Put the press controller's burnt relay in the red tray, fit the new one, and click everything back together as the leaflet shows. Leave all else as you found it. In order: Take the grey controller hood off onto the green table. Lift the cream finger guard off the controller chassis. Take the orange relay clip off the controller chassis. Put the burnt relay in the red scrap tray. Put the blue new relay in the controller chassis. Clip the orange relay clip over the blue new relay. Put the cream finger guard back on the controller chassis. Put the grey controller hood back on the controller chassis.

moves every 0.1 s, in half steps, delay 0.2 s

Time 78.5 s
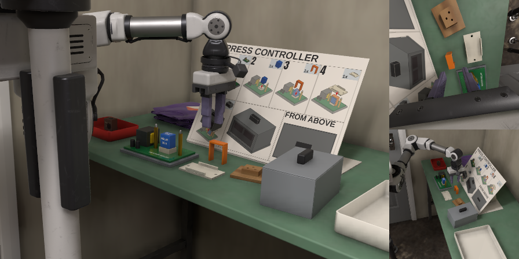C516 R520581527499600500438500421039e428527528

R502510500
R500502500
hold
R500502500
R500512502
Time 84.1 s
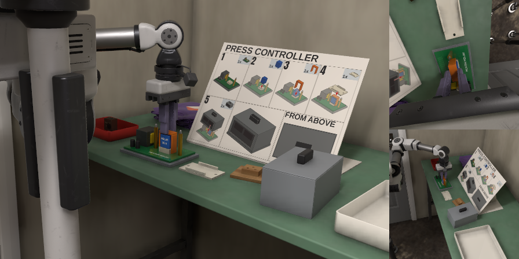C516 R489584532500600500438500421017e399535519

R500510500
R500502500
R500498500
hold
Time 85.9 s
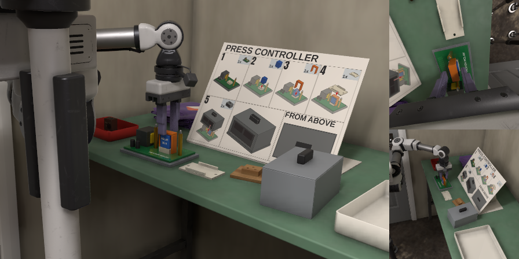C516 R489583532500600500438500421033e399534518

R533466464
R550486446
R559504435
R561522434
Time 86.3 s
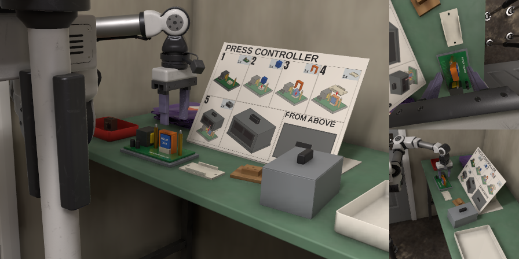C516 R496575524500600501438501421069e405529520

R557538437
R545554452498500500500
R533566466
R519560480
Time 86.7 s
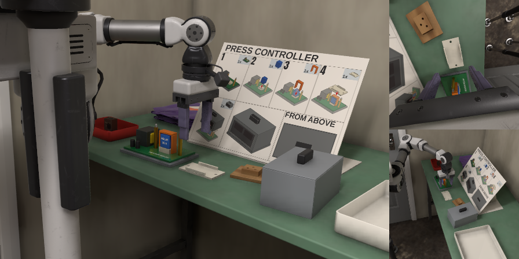C516 R508583511500600500438500421069e418528526

R507546491
R503526496
hold
hold
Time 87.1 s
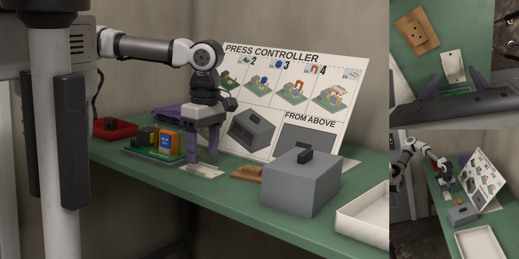C516 R510594508500600500438500421069e421532528

hold
hold
R500514502
R497528504
R497530504
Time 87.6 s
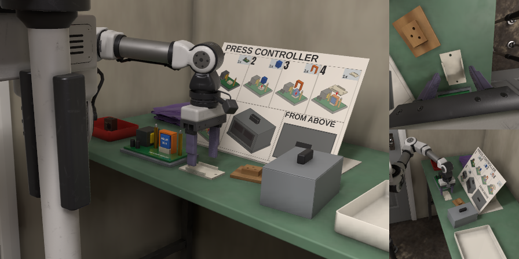C516 R510596509500600500438500421069e421532528

R500522502
R500512500
hold
hold
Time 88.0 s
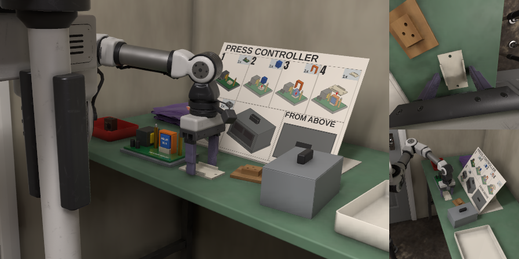C516 R510600509500600500438500421069e421535529

hold
R502500500500500500460
R502500500500500500460
R500500500500500500460
hold
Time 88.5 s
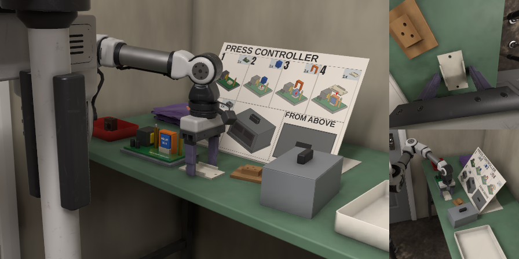C516 R510600509500600500438500421069e421535529

hold
hold
R500500500500500500460
R500500500500500500460
R500500500500500500490
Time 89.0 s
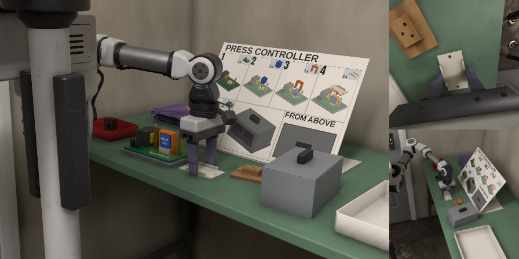C516 R510600509500600500438500421051e421535529

R500500500500500500490
R500500500500500500490
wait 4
R500484500
R500466500
R498442502
R493422507
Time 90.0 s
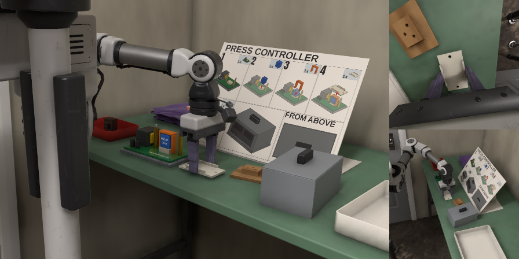C516 R510595509500600500438500421051e421533528

R483408518
R472408530
R453430548
R439458564
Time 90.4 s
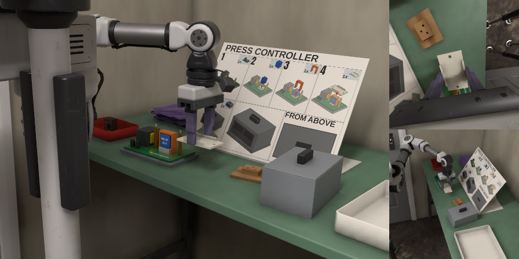C516 R506575514500600500438500421051e416526524

R431486573
R434508572
R450526554
R471532532
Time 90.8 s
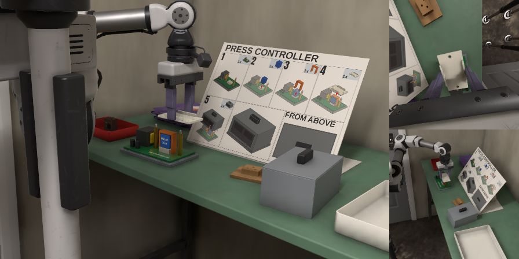C516 R493573527501600499438500421051e403529519

R488522515
R497508504502500500500
hold
hold
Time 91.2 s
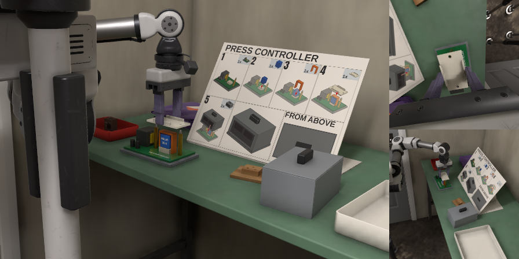C516 R489578532500600500438500421051e399532518

R500500500
R500504500
R500508500
R500510500
R500510500
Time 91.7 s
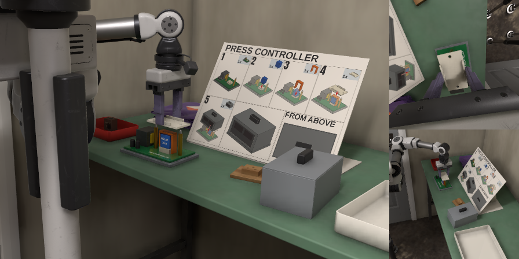C516 R489578532500600500438500421051e399533518

R500512500
R500512500
R500510500
R500508500
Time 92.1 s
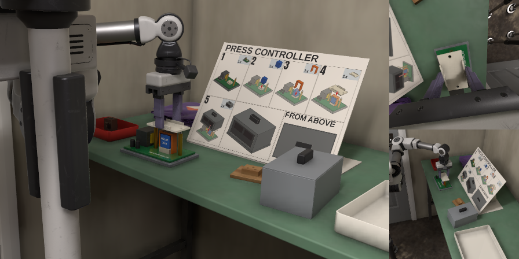C516 R489581532500600500438500421051e399534518

hold
hold
R500504500
hold
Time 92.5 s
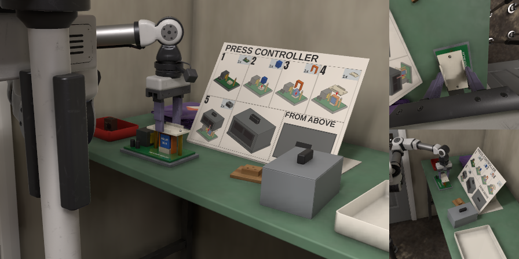C516 R489582532500600500438500421051e399534518

R500506500
hold
hold
R500504500500500500516
R500502500
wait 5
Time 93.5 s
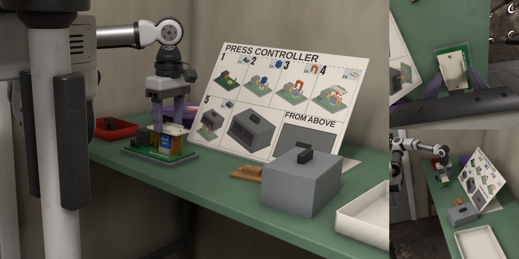C516 R489582532500600500438500421067e399534518

hold
R509478491500506500500
R525458481500514500500
R548456462500528502500
R568464445500542502500
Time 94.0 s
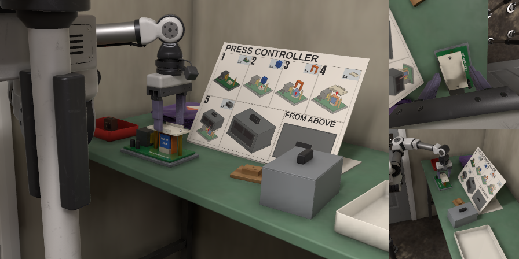C516 R493576529500600500433500426067e401532519

R581474436500548500500
R586482435500550500500
R586490433500552500500
R586494433500552500500
